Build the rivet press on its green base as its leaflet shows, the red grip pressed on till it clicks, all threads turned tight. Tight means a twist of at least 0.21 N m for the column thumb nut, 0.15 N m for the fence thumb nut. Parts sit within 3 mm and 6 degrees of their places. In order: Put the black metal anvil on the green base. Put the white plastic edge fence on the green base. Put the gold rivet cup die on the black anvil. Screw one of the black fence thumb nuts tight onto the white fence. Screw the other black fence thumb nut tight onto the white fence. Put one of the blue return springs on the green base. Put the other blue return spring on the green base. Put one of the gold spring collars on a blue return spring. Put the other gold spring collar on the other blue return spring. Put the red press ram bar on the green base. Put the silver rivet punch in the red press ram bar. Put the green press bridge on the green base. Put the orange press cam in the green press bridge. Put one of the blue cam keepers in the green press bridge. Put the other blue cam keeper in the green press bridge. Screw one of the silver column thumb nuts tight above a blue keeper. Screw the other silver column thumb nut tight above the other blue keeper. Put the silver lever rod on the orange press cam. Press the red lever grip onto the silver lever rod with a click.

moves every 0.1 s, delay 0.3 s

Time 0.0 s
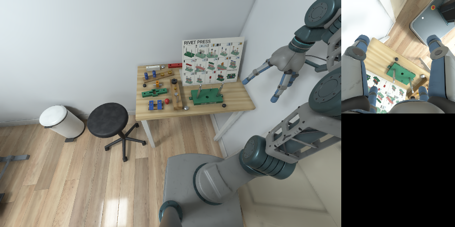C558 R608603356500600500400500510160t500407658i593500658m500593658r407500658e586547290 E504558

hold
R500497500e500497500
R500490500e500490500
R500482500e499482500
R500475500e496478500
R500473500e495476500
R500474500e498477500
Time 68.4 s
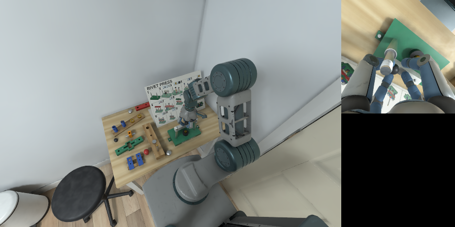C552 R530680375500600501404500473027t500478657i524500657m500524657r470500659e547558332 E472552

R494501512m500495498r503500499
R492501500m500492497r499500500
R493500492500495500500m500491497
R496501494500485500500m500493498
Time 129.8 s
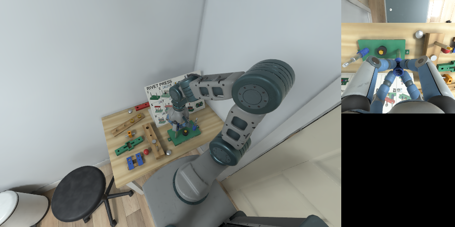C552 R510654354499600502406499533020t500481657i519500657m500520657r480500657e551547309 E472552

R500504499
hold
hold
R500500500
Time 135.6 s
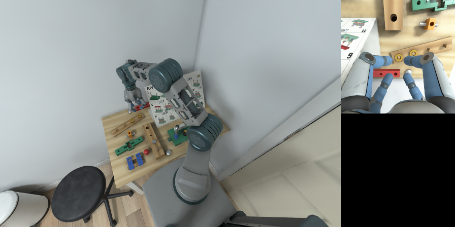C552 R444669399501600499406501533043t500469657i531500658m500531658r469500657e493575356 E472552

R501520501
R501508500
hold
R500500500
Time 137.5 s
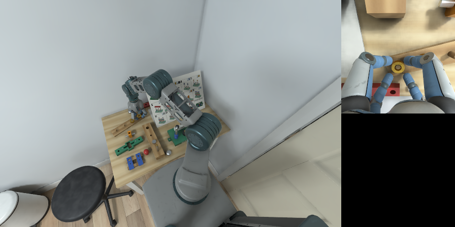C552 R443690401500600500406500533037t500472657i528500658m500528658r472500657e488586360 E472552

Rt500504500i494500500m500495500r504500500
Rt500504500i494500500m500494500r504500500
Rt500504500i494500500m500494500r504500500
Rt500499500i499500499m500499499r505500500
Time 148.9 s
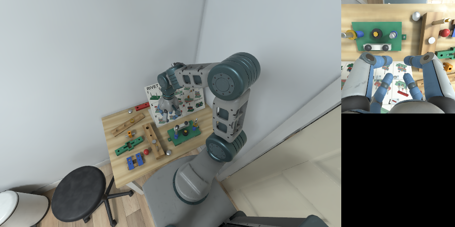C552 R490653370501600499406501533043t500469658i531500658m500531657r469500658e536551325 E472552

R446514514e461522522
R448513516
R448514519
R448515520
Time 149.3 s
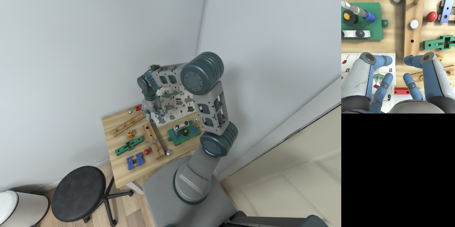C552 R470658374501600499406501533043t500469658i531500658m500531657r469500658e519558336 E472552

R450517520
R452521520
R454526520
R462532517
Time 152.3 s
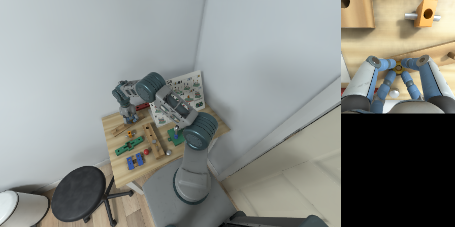C552 R431690390500600500406500533022t500481659i522500658m500523659r480500659e481586356 E472552

Rt500506498i492500497m500491497
Ri495500498m500495498r505500498
Rt500503498i494500497m500494497r506500497
Rt500504498i493500497m500493497r507500497
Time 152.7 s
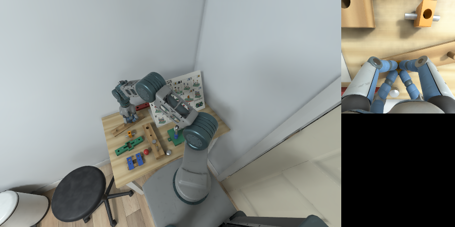C552 R431690390500600500406500533011t500486656i516500656m500517656r486500655e482586356 E472552

Ri491500496m500491496r509500496
R500500500t500505497i490500495m500490495r510500495
R501491500t500506497i489500495m500489495r511500495
R503480499t500507497i488500494m500488494r512500494
R513467494i489500494m500489494r511500494
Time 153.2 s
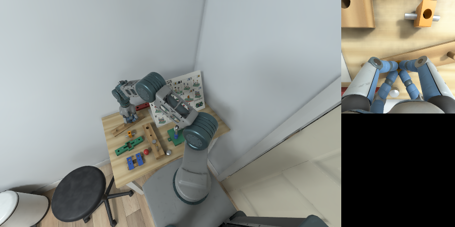C552 R431690390500600500406500533011t500486656i516500656m500517656r486500656e482586356 E472552

R525461489t500506497i490500495m500490495
R535462485r510500495
R542466482t500505497i491500495m500491495
R546471480r509500495
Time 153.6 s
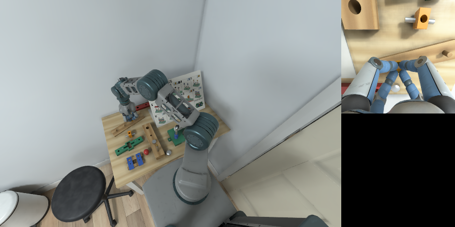C552 R435680389500600500406500533011t500486656i516500656m500516656r486500656e489577352 E472552

R548474479
R549476479i491500496m500492496
R550478479e546479475
R551480478
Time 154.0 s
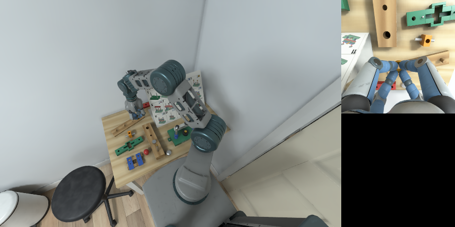C552 R452666381499600500406499533011t500486656i516500656m500516656r486500656e506564343 E472552

R551481478
R550481478
R551482478
R552484478
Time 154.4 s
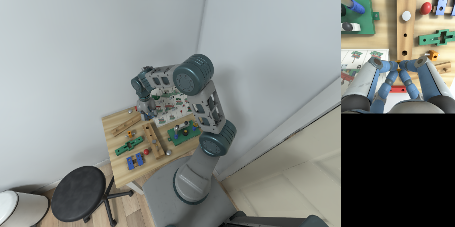C552 R473657371499600500406499533011t500486656i516500656m500516656r486500656e524555331 E472552

R552486478
R550490478
R546495480
R532505486
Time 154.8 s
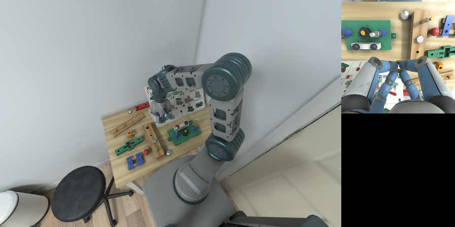C552 R497649361499600500406499533011t500486656i516500656m500516656r486500656e543549317 E472552

R517512493
R506510498
hold
hold
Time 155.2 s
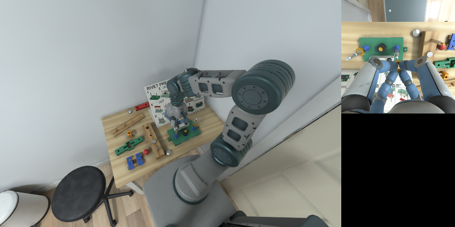C552 R510650355499600500406499533011t500486656i516500656m500516656r486500656e551548309 E472552

hold
R499500500
hold
R499501500
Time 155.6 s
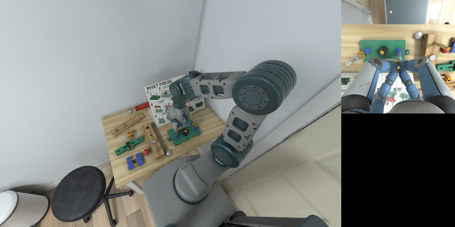C552 R511651354500600500406500533011t500486656i516500656m500516656r486500656e551548309 E472552

R499506500
R500515500
R500520500
R500522500
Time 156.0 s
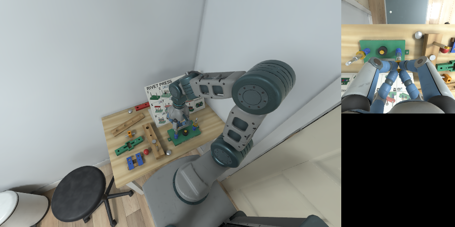C552 R511653354500600500406500533011t500486656i516500656m500516656r486500656e551548309 E472552

R500516500
R500508500
hold
hold
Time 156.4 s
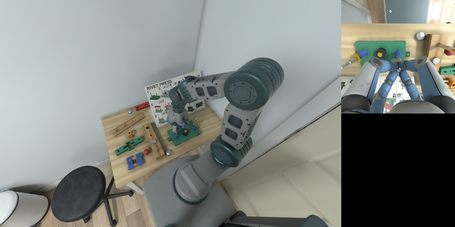C552 R511661354500600499406500533011t500486656i516500656m500516656r486500656e547549314 E472552

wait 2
R500501500
R500503500
R500505500
R500505500
R500505500
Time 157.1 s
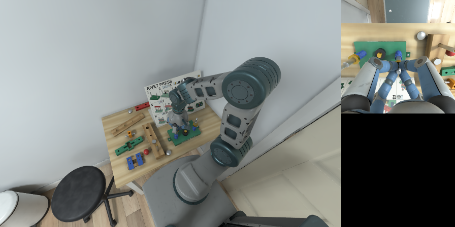C552 R511662354500600500406500533011t500486656i516500656m500516656r486500656e547549314 E472552

R500504500
hold
hold
R500500500
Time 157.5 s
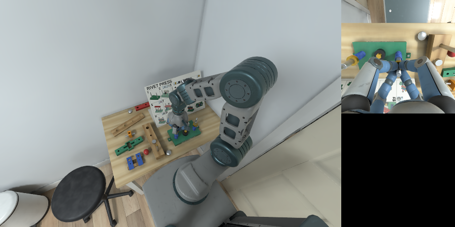C552 R511664354500600500406500533011t500486656i516500656m500516656r486500656e546549315 E472552

hold
R500501500
R500508500
R500516500
R500519501
R500519500e491507508
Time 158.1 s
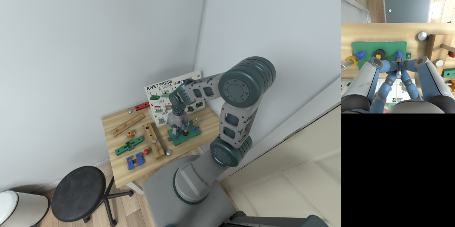C552 R511665354500600500406500533011t500486656i516500656m500516656r486500656e545549316 E472552

R500514500
Rr507500496
hold
hold
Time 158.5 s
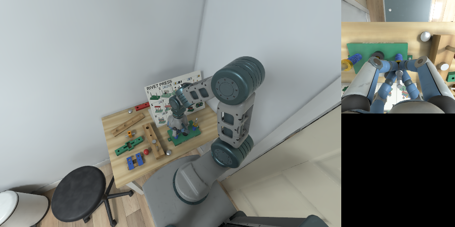C552 R511672355500600500406500533011t500486655i517500656m500517656r487500655e542552320 E472552

hold
R500500500
hold
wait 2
R500500500
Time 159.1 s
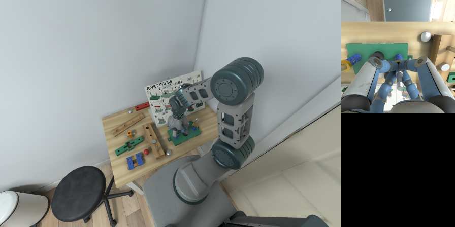C552 R511672354500600500406500533011t500487655i517500656m500517656r487500655e542552319 E472552

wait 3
Rt500503499i493500496m500494497r505500498
Rt500501499i498500499m500498499r501500499
Rt500499500i501500500m500501500r499500500
Rt500496500i503500500m500503500r497500500
Rt500496500i504500500m500504500r496500500
hold
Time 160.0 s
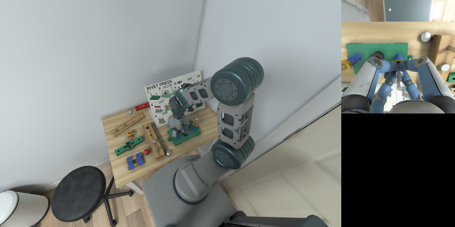C552 R511672354500600500406500533013t500486656i518500656m500518656r486500655e542552319 E472552

Rt500496501r496500501
Rt500496502i502500501m500501501r496500502
R500499500t500496501m500502501r496500502
R500493500t500497501r496500501
R500486500
R500475500i501500500
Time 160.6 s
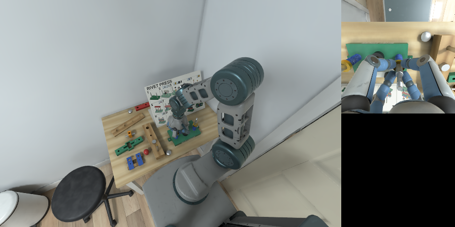C552 R511672354500600500406500533024t500479657i522500657m500522657r480500657e542552319 E472552

R499467500
R499466500
R500472500
R501485500
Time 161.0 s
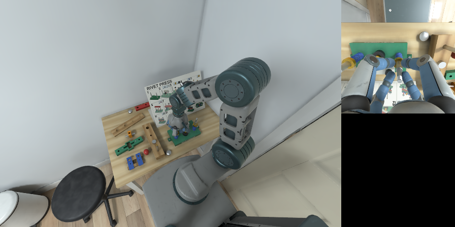C552 R511664354500600500406500533027t500477657i523500657m500523657r477500657e547549314 E472552

R500495500
hold
hold
Rt500501500i499500500m500499500r497500500
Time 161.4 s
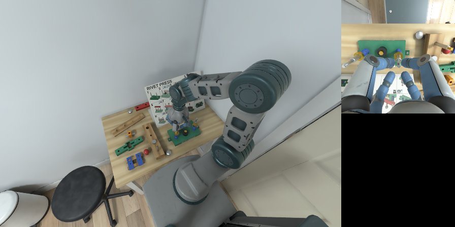C552 R511655354500600500406500533027t500477657i524500657m500523657r477500657e550548310 E472552

Rt500503500i498500500m500498500
Rr494500501
Rt500504500i498500500m500498500r494500502
Ri498500500m500498500r494500502
Ri498500500m500498500r494500501
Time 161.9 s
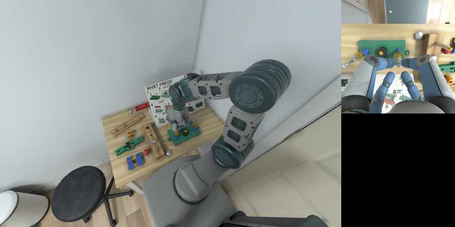C552 R511655354500600500406500533024t500479657i522500657m500522657r474500657e550548310 E472552

Ri498500500m500498500r494500501
Ri498500500m500498500r494500501
Ri498500500m500498500r494500501
Rr494500501
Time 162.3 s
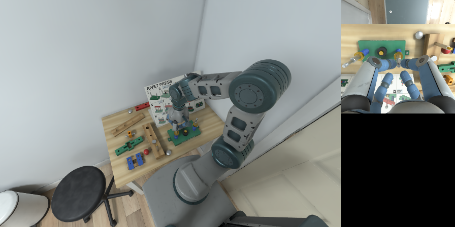C552 R511655354500600500406500533019t500482657i520500657m500520657r467500659e550548310 E472552

Rr494500501
Rr494500501
Rm500500501r494500501
Rr494500501
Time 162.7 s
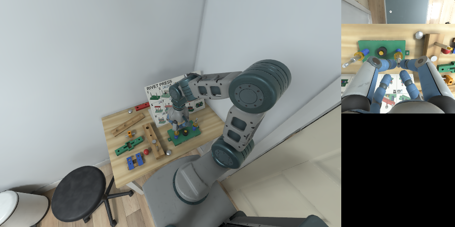C552 R511655354500600500406500533017t500482657i518500657m500518657r460500660e550548310 E472552

R500495500r494500500
R499486500r494500500
R493478501r494500500
R483474501500501501500r494500500
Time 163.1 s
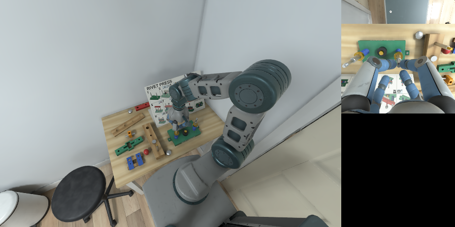C552 R511654354500600500406500533017t500482657i518500657m500518658r453500661e550548310 E472552

R469478502499503502500r494500500
R456487503499504502500r494500500
R449497504499505503500r494500500
R447505503498506503500r494500500
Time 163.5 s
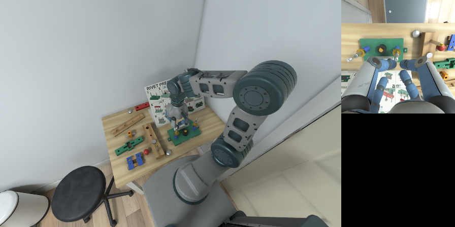C552 R506645355499600500406499534017t500482657i518500657m500518658r447500661e551548309 E472552

R448509504498507504500r494500500
R448512506498507504500r494500500
R448513509499506504500r494500499
R450513513499506504500r494500499e464515522
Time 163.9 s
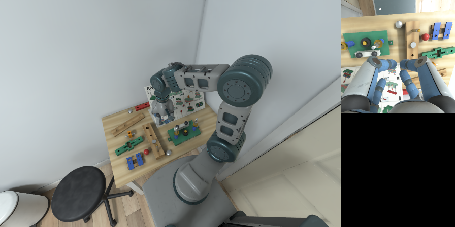C552 R485645356495600498409497542017t500482657i518500657m500518658r440500661e538549320 E472552

R452514518498506505500r494500499
R455514522498506505500r494500499
R456514528498507504500r494500499
R458514532498507504500r494500499
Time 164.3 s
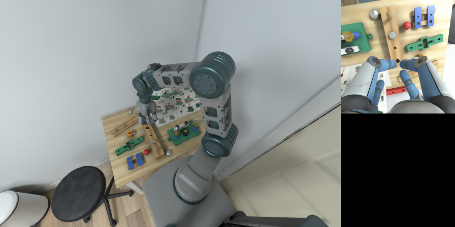C552 R464650361490599496414494550017t500482657i518500657m500518658r433500661e523555330 E472552

R463513536499507504500r495500499
R466513540499506505500
R468513542498506505500r497500500
R470515543498507504500
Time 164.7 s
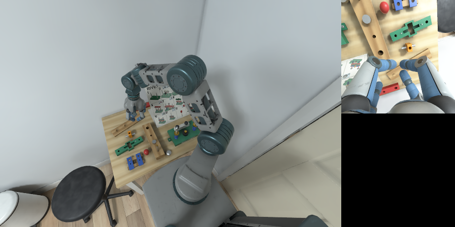C552 R445656373485599494419491558017t500482657i518500657m500518658r426500660e508563343 E472552

R472518543498507504500
R473522541498506504500r498500500
R477527537498505503500r498500500e478534528
R481532530499504502500r498500500e481534522
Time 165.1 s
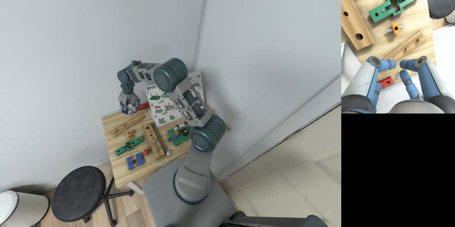C552 R432662390479598492426489566017t500482657i518500657m500518658r423500659e497574356 E472552

R487532521500503502500r498500500
R493526512r498500500
R499517505r498500500
Rr498500500
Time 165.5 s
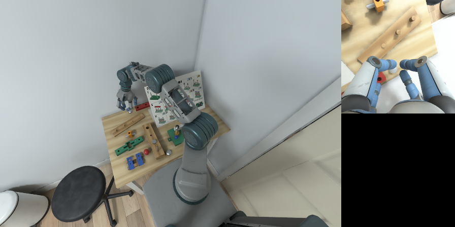C552 R423673404476597491431489571017t500482657i518500657m500518658r421500659e488587367 E472552

Rr498500500
Rr498500500
Rr498500500
Rr497500499
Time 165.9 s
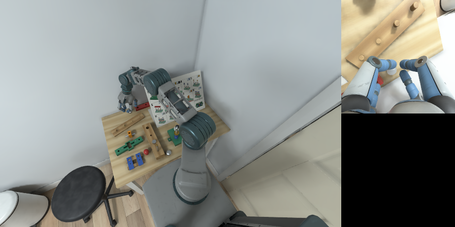C552 R422679406474596491431488572017t500482657i518500657m500518658r418500659e487589368 E472552

R500500500
Rr498500499
Rr499500500
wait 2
R500501501r499500500
R501503502
R502505502r499500500
R502505502r499500500
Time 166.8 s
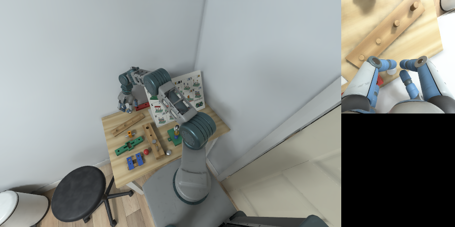C552 R422679406474596492431488572017t500482657i518500657m500518658r413500658e487589368 E472552

R501506501r499500500
R501506501r498500500
R500506500
R501505500r498500499
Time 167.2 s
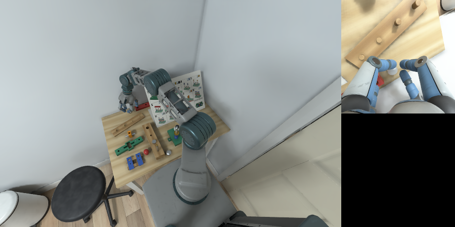C552 R422681407474596492431488572017t500482657i518500657m500518658r412500658e487591368 E472552

R500506500r498500499
R500506500
R500505500r499500500
R500500500r500500501
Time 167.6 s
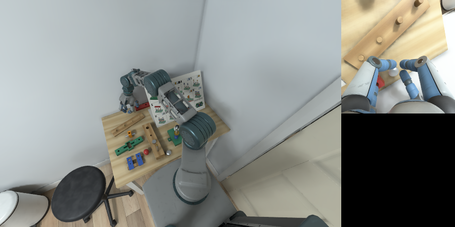C552 R423684407474596492431488572017t500482657i518500657m500518658r410500658e487592369 E472552

Rr502500501
Rr501500501
hold
Rr499500499
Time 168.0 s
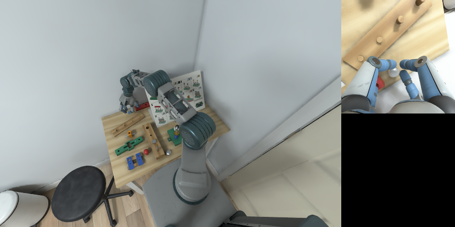C552 R423684407475596492431488572017t500482657i518500657m500518658r409500658e487592369 E472552

Rr498500499
R500500499
R500499499r498500499
R499498498
R497498496r501500500
R496500495
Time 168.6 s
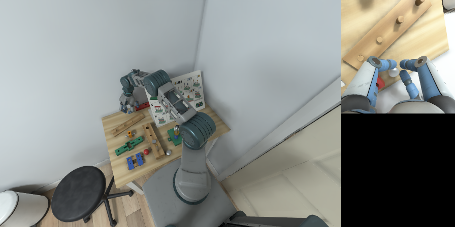C552 R423684407475596492431488572017t500482657i518500657m500518658r408500657e487592369 E472552

R498502496
R499502499
R500502500
hold
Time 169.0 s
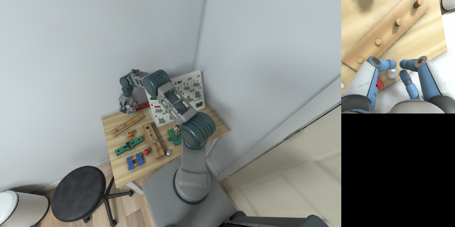C552 R421684406474596492431488572017t500482657i518500657m500518658r408500657e486591368 E472552

R500501500
hold
hold
R500501500
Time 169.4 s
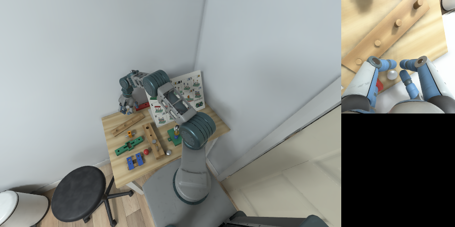C552 R421685405474596492431488572017t500482657i518500657m500518658r408500657e486591368 E472552

R501501499
R501501496
R500501492r501500501
R499501489r502500501
R498501487r502500501
R497501486r503500501
